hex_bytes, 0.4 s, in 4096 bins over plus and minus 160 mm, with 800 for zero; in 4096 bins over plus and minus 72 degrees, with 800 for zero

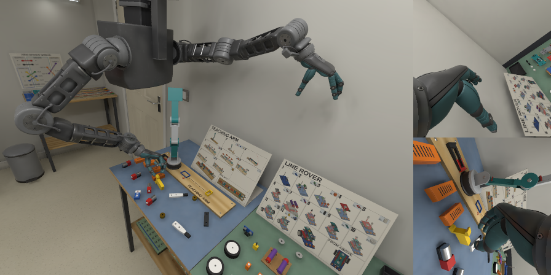R -194 652 784, 40 78 -49, 77 0 64, 30, tips 15 24 125, 24 69 125, 6 69 126, -10 40 66. L 406 139 658, 25 96 14, -84 14 52, 96, tips 15 12 123, 21 -106 124, 4 -106 125, -13 -107 122. Base. Camera 1591, 5 47 88, 100 -10 0

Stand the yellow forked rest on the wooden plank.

8198007E28007D57FBAFF800800800800800800800800800800800800800800800800800800000800800800800800800800800800800800800800800800
